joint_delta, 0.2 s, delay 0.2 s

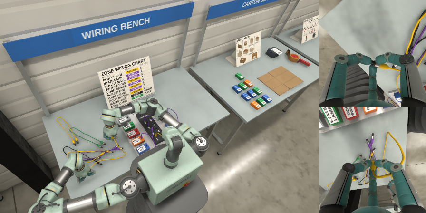R joints 92 -9 -77 83 -136 128 91, 420 148 188, 1 0 -100, -72 70 0, 8, tips 0 -11 146, 10 7 146, -11 7 146. L joints 105 81 -118 130 -121 90 24, 329 375 60, 0 -7 -100, 100 4 0, 13, tips 0 16 131, 11 -6 129, -13 -8 131. Torso joints 374. Base. Camera -242 334 1332, 49 -40 -77, -54 -84 9

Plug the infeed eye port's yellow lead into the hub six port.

R462676532816519550609492t500517491i481489488m520488486 L507422594471732401393487t500491494i494504497m510510491 B500500500
